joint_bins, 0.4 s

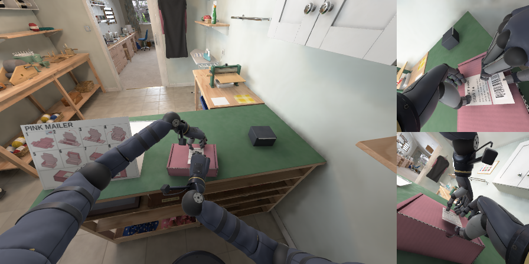R joints 12 8 -57 113 -59 -77 67, 503 -19 100, 69 -10 -72, 70 -16 70, 17, tips 15 23 125, 15 66 125, 6 44 72, -10 40 64, -21 39 58. L joints 60 17 -61 76 71 -65 -28, 593 -22 88, 7 1 -100, -27 96 -1, 34, tips 16 -22 124, 22 -70 125, 4 -71 125, -12 -72 121, -27 -74 109. Torso joints 737. Base. Head -3 42. Camera 133 -4 605, 74 -4 -67, -5 -100 0

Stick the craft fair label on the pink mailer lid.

120 154 138 172 146 119 110 54 128 129 127 128 128 128 128 128 129 128 128 129 128 128 129 128 127 128 126 128 128 127 92 127 128 128 128 127 128 128 128 128 128 128 128 128 128 128 128 128 128 128 128 128
